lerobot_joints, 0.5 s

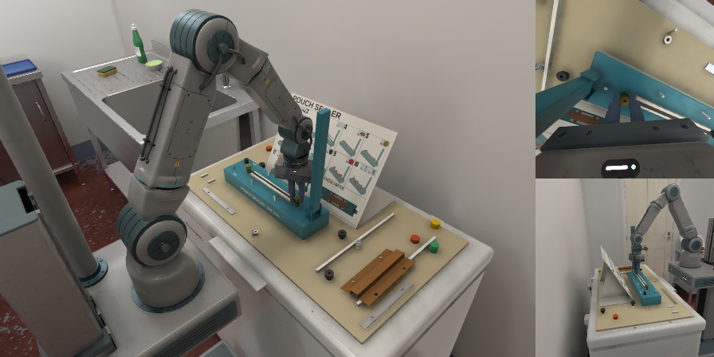R joints 0 24 5 121 -3 35 -25, 478 27 95, 0 0 -100, -53 85 0, 15. Torso joints 552. Base. Camera -73 -601 764, 48 66 -58, 78 -62 -6
{"j1.pos": 0.1, "j2.pos": 23.9, "j3.pos": 4.5, "j4.pos": 121.4, "j5.pos": -3.4, "j6.pos": 34.8, "j7.pos": -24.9, "grip.pos": 13, "t1.pos": 551.9, "forward.pos": 0.0, "left.pos": 0.0, "turn_left.pos": 0.0}

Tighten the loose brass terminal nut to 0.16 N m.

{"j1.pos": -5.7, "j2.pos": 23.9, "j3.pos": -2.3, "j4.pos": 121.4, "j5.pos": 1.5, "j6.pos": 34.8, "j7.pos": -2.0, "grip.pos": 7, "t1.pos": 551.9, "forward.pos": 0.0, "left.pos": 0.0, "turn_left.pos": 0.0}
